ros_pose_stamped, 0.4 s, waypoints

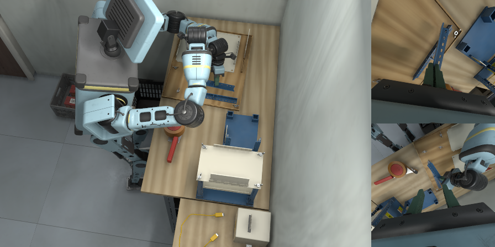R 410 -1 376, 6 16 -99, 45 88 17, 46. L 505 51 111, -3 -32 -95, 9 -94 32, 3. Base. Camera 298 -1035 1778, 2 46 -89, 100 -8 -2
right_pose: {position: {x: 0.4097, y: -0.0005, z: 0.3763}, orientation: {x: 0.235, y: 0.968, z: 0.083, w: 0.009}}
right_gripper: {position: 0.0457}
left_pose: {position: {x: 0.5050, y: 0.0508, z: 0.1114}, orientation: {x: 0.985, y: 0.044, z: -0.024, w: 0.164}}
left_gripper: {position: 0.0025}
base: {forward: 0.0000, left: 0.0000, turn_left: 0.000}

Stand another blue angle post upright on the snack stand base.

right_pose: {position: {x: 0.4045, y: 0.0033, z: 0.3784}, orientation: {x: 0.246, y: 0.965, z: 0.088, w: -0.002}}
left_pose: {position: {x: 0.4916, y: 0.0327, z: 0.1495}, orientation: {x: 0.929, y: 0.193, z: -0.181, w: 0.259}}
left_gripper: {position: 0.0000}
base: {forward: 0.0000, left: -0.0002, turn_left: 0.000}
